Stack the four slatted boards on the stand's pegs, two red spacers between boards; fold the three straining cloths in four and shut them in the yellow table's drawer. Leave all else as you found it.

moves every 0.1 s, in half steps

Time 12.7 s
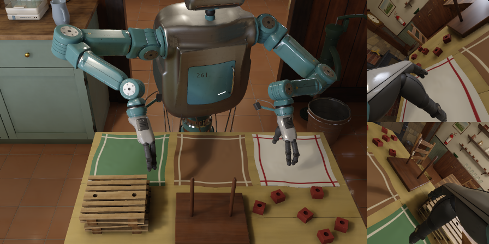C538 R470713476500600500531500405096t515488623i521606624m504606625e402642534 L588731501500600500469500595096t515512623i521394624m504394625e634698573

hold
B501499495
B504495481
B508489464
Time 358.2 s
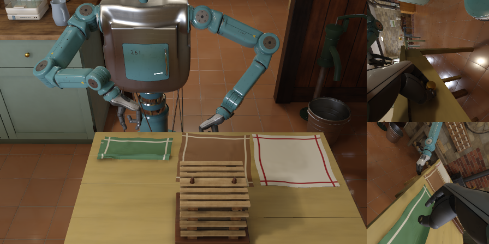C538 R449725527500597474600501501016t515525624i515569625m506543574e364693570 L524765544501571429600500501001t517465623i516443624m507455563e586686620

L498498516
R500500500 L498498514
L498498514
L498500514
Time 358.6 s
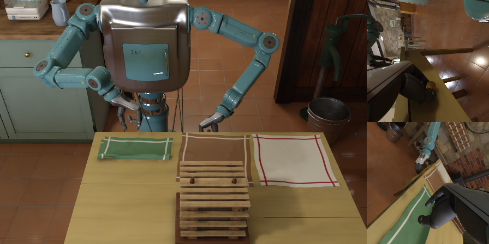C538 R449725527500597474600501501016t515525624i515569625m506543574e365693570 L524765547501571429600500501001t516466623i516443624m507455563e586688623

L500500515
L498498514
L498498510
hold
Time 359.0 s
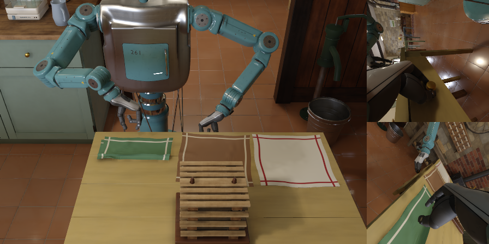C538 R449725527500597474600501501016t515525624i515569625m506543574e365693570 L524765549501571429600500501001t516466623i516443624m507455563e586688626

hold
L500498506
L499498513
L499498519
L499500528
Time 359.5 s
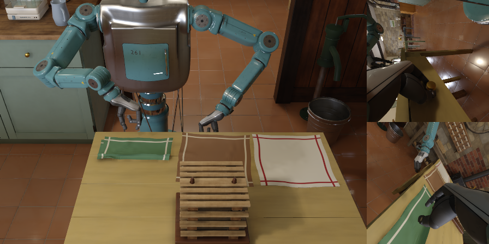C538 R449725527500597474600501501016t515525624i515569625m506543574e365693570 L524765550501571429600500501001t516466623i516443624m507455563e586688627

L499500534
L497498538
L497498538
L497500538
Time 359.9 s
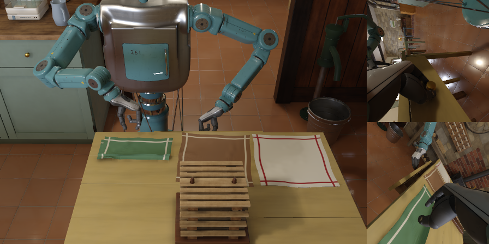C538 R449725527500597474600501501016t515525624i515569625m506543574e365693570 L524765558501571429600500501001t516465623i516443624m507455563e587688634

L497500538
L497498538
L497498538
L498500536
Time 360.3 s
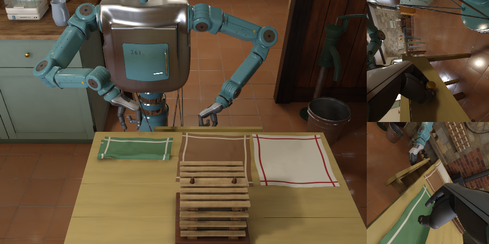C538 R449725527500597475600501501016t515525624i515569625m506543574e365693570 L524765564501571429600500501001t516465623i516443624m507455563e587687640

L498500536
L497500538
L497500538
L497498538
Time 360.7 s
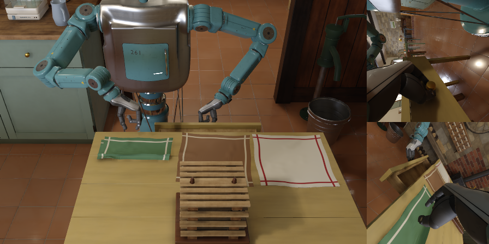C538 R449725527500597474600501501016t515525624i515569625m506543574e365693570 L524765571501571429600500501001t515465623i516443624m507455563e587686646

L497500538
L497500538
L497500540
L497500540
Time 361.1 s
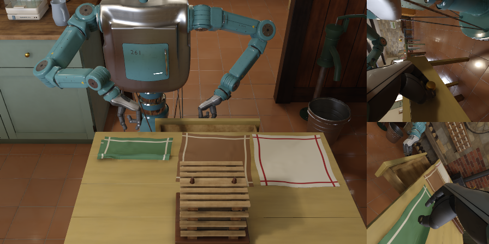C538 R449725527500597474600501501016t515525624i515569625m506543574e365693570 L524765579501570429600500501001t515465623i516443624m507455563e586684652

L497498538
L497498538
L497500538
L497500538
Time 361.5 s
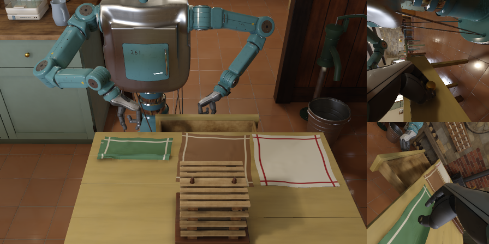C538 R449725527500597474600501501016t515525624i515569625m506543574e365693570 L524765587501570429600500501001t515465623i516443624m507455563e585681658

L497500538
L497500538
L498500536
L497498527
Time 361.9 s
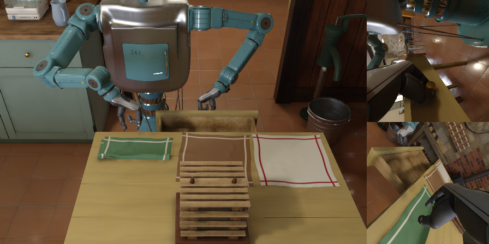C538 R449725527500597474600501501016t515525624i515569625m506543574e365693570 L524765594501570429600500501001t515465623i516442624m507455563e584679662

L499500519
hold
hold
L498500506
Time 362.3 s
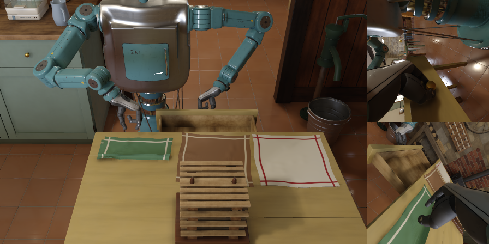C538 R449725527500597474600501501016t515525624i515569625m506543574e365693570 L524765596501570429600500501001t515465623i516442624m507455563e584678663

hold
L500500500
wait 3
Lt501494498i501506498
Lt500498499i500502499
Lt500501500i500499500
Lt500501500i500499500
Lt500502500i500498500
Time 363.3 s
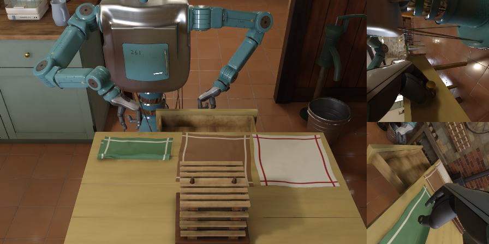C538 R449725527500597474600501501016t515525624i515569625m506543574e365693570 L524765596501571429600500501003t516465623i516440624m507455563e584678663

Lt500503500i500498500
Lt500508501i500493501m500500502
Lt500516501i500487501
Lt499519501i499487501m500501507
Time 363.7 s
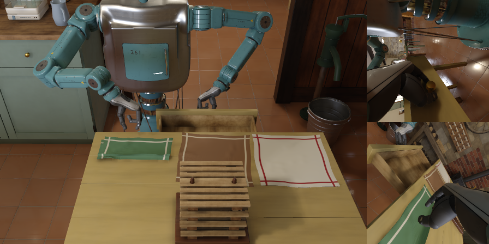C538 R449725527500597474600501501016t515525624i515569625m506543574e365693570 L524765596501571429600500501018t516476624i516431625m507455564e584678663

Lt499517500m500502508
Lt499512500m499501507
Li500498500m499500505
Li500498500
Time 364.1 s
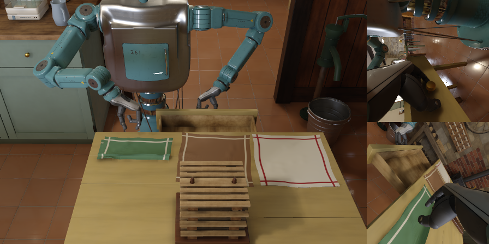C538 R449725527500597474600501501016t515525624i515569625m506543574e365693570 L524765596501571429600500501034t515490624i515425625m506457574e584678663

Lt499500501i500498500
Lt500495501i500503500
Lt500487500i501510499m500500498
Lt501480498i502516497m500500497
Lt500481497i501514497m500500497
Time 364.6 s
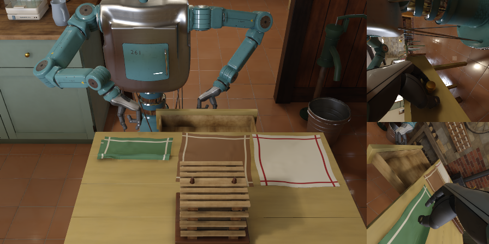C538 R449725527500597474600501501016t515525624i515569625m506543574e365693570 L524765596501571429600500501020t517479624i516433624m506457572e584678663

Lt499503500i499491501m500500502
Lm500500502e507494488
Lt499511502m500500502
Lt498507501m500500501e507496483
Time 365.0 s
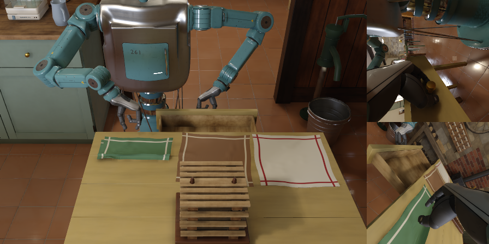C538 R449725527500597474600501501016t515525624i515569625m506543574e365693570 L524765596501571429600500501022t516479624i516427625m506457573e584677662

Li499498500e510494476
Lt499504500i500499500
Lt498503500e513490469
Lt498503500e516488455
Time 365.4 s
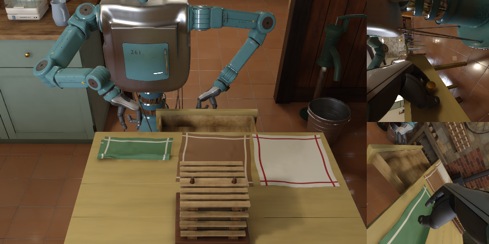C538 R449725527500597474600501501016t515525624i515569625m506543574e365693570 L524765596501571429600500502028t516483624i515424625m506457574e587676657

Le515488452
Le514488445
Lt498501500e513488443
Le509490452
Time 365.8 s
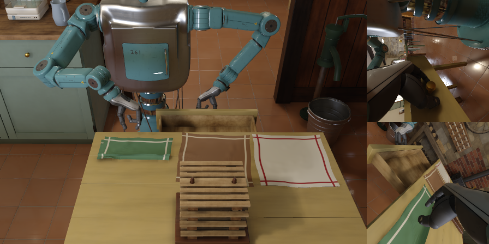C538 R449725527500597474600501501016t515525624i515569625m506543574e365693570 L524765596501571429600500501029t516484624i515424625m506457574e590673646

Le505494463
Lt498500500e501496470
hold
Le499498487
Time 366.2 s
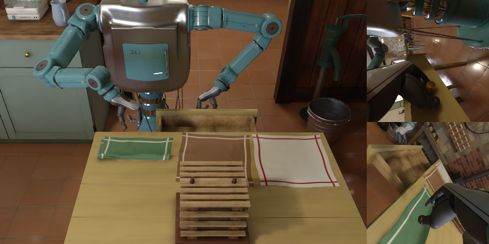C538 R449725527500597474600501501016t515525624i515569625m506543574e365693570 L524765596501571429600500502028t516484624i515424625m506457574e591672639

L499496502t497500500
L497490512
L497480523t497499500
R499500502 L499470523t501499500
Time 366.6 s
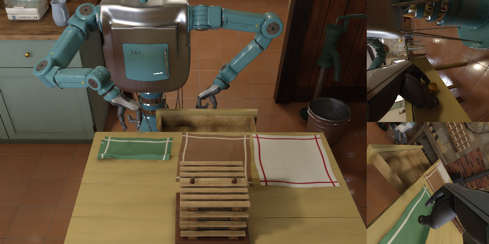C538 R449725527500597474600501501016t515525624i515569625m506543574e365693570 L524762598501570429600500501028t513483624i515424625m506457574e591669635

L513462516502500501500t502498500i500501500e503450441
L545454506506500502500t502494499i500506499m500500499e494422411
L571450495507498503500t501497500i500503500m500500501
L581452488509496504500t501496500i500504500m500499500
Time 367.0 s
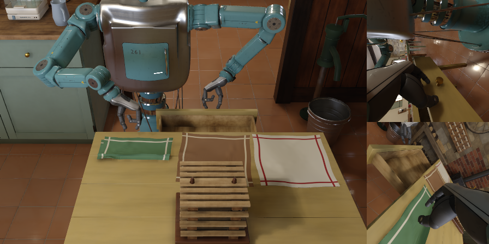C538 R449725527500597474600501501016t515525624i515569625m506543574e364693571 L532753600500573432600501502022t515479624i516427625m506457573e589654617

L570458483511496505500t500501501i499499501m500500501
L534468475509496504500t500498500i500502500
L501480461509494504500t501492499i501508499m500500498
L476486443508492506500t500498500i500502500m500499500e480474475
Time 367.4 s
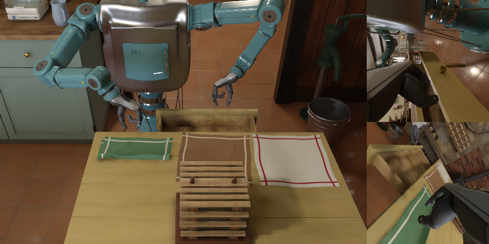C538 R449725527500597474600501501016t515525624i515569625m506543574e365693571 L541746594500578438600504505019t515477624i516430625m506457574e582641605

L463488426508492506500t500494499i500505499m500500499e481480477
L455490414508492506500t499502500i499499500m500500501e484484481
L460490423507492505500m500500501e493492495
L478494459e515506532
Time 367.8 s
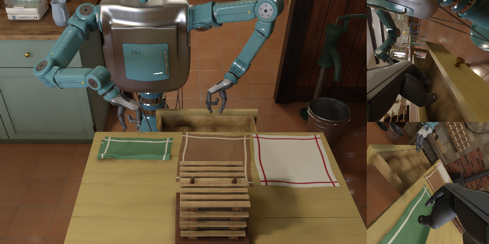C538 R449725527500597474600501501016t515525624i515569625m506543574e364693570 L532744578501582443599507512016t515475624i515431625m506457573e579637601

R500500500 L494498489e531512561
Le533516568
Le527520565
Le521522559
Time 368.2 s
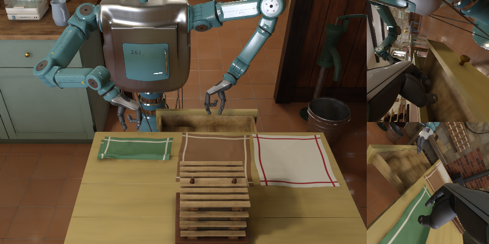C538 R449725527500597474600501501016t515525624i515569625m506543574e364694570 L531743577501582443599508512017t515476624i515431625m506457574e586640615

Le517520553
Le514520549
Le512518544
Le510516539
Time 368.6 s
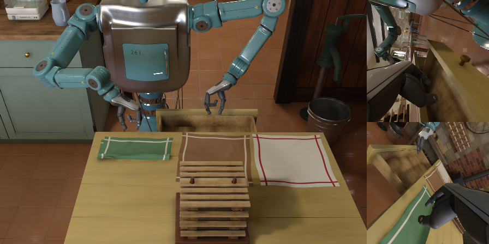C538 R449725527500597474600501501016t515525624i515569625m506543574e364694570 L531743577501582443599508512017t515476624i515431625m506457574e589645626

Le507518535
Le505518530
Le504516528
Le503514525
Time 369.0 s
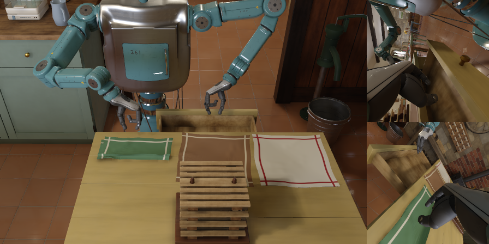C538 R449725527500597474600501501016t515525624i515569625m506543574e364693570 L531744577501582443599508512017t515476624i515431625m506457574e590648633

Le502514522
Le502514522
Le501514520
Le501514520
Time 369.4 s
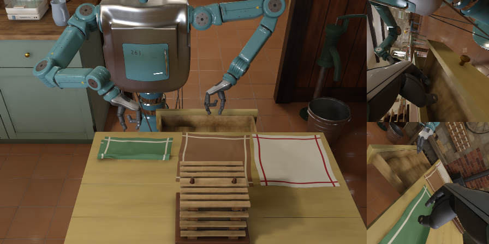C538 R449725527500597474600501501016t515525624i515569625m506543574e364694570 L531743577501582443599508512017t515476624i515431625m506457574e591651637

L500500500
Le501508513
hold
Le500508511
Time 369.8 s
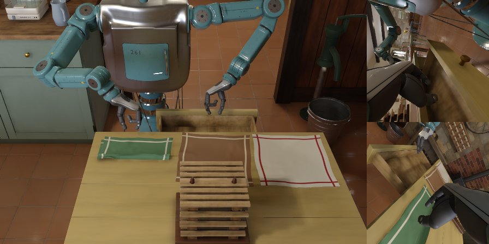C538 R449725527500597474600501501016t515525624i515569625m506543574e364693570 L531743576501582443599508512017t515476624i515431625m506457574e591653640

hold
Le500508511
L493498486502500501500
L473492450505496504500t501495499i501504499m500500499
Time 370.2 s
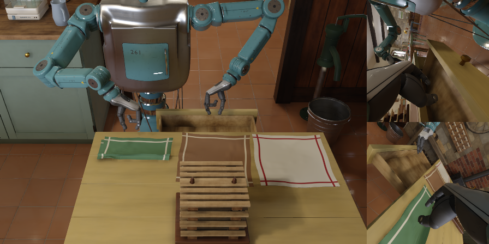C538 R449725527500597474600501501016t515525624i515569625m506543574e364693571 L531743575501582443599508512017t515476624i515431625m506457574e591655641

L459488422509494504500t500499500i500499500m500500501
L458482413512494503500t500495499i500504499m500500499
L463476417516494502500t501491498i501508498m500500497
L462470419518494503500t501488497i501512497
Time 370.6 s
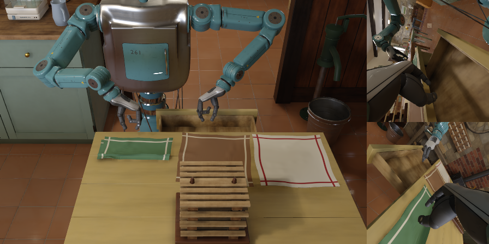C538 R449725527500597474600501501016t515525624i515569625m506543574e364693570 L523741560501586450598509517013t515472623i516433624m506457573e591667629

L462466419521496502500t500505501i499496501m500500502
L463464417523496503500m500500502
L462462419523496503500m500500502
L460464425522496500500i500497501m500500501
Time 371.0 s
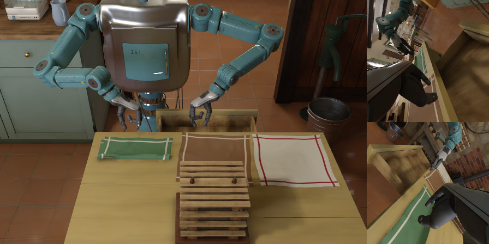C538 R449725527499597474600501501016t515525624i515569625m506543574e364693570 L515734543500594465597508522014t515473624i515433625m506457573e586675610

L457468430522496500500
L455474436519498501500
L452480443516500502500
L444486453514502502500
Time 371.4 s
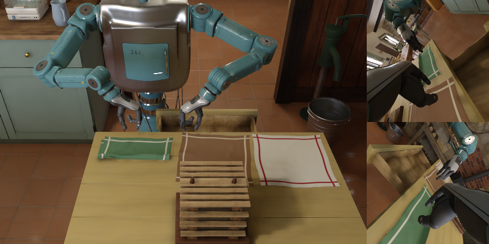C538 R449725527499597474600501501016t515525624i515569625m506543574e364693570 L504727528500598482597505524017t515476624i515431625m506457574e576679592

R500502500 L435490458513506501500
R503502499 L425492462513510499500
R503504499 L417494466512514498500
R504506500 L412494468509518499500
